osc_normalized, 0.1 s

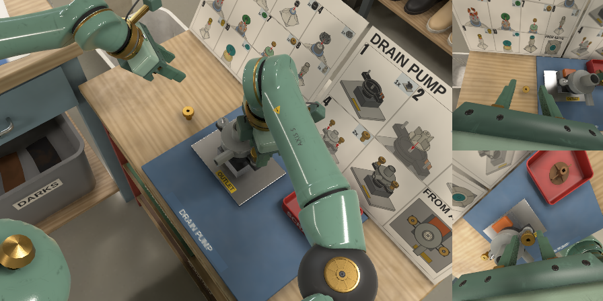R 610 5 137, 0 1 -100, -61 -79 -1, 36. L 638 245 181, 54 -26 -80, -43 -90 1, 46. Base. Camera 255 -184 831, 40 30 -87, 62 -78 2

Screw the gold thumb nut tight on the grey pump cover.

[0.003, -0.003, 0.001, 0.000, 0.006, 0.332, 0.34, 0.000, 0.000, 0.000, 0.000, 0.000, 0.000, 0.16, 0.000, 0.000, 0.000]
